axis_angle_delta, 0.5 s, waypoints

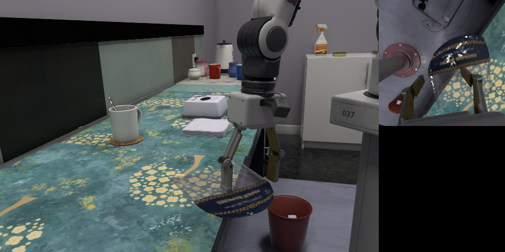R 499 -6 8, 8 0 -100, 100 -1 8, 105. Camera 868 456 300, -43 -85 -28, -88 46 -4

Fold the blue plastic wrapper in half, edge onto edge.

position: 0.2 0.0 -2.1; rotation: -0.03 -1.00 -0.02 22.9; gripper: 8.6
